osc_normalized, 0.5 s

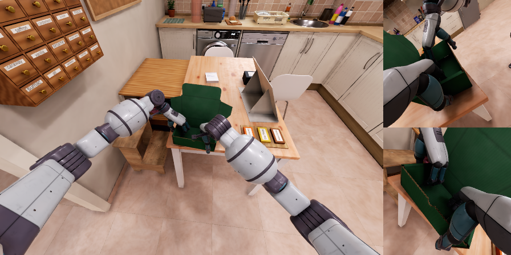R 687 -41 769, -6 -6 -100, 98 20 -7, 101, tips 21 -3 153, 30 119 155, 7 118 155. L 753 124 762, 0 0 -100, 9 100 0, 21, tips 22 -39 152, 30 -80 153, 6 -82 153. Base. Head 4 48. Camera 202 6 1424, 67 5 -74, 7 -100 0

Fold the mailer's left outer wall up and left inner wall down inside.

[0.023, -0.062, 0.019, -0.063, 0.006, -0.266, -0.69, 0.000, 0.000, 0.000, 0.000, 0.000, 0.000, -0.007, 0.004, -0.006, -0.001, 0.007, -0.003, 0.000, 0.000, 0.000, 1.00, -0.003, -0.016, -0.002, -0.005, 0.023, -0.004, -0.001, 0.024, 0.002, 0.000, 0.000, 0.000, 0.000, 0.000]
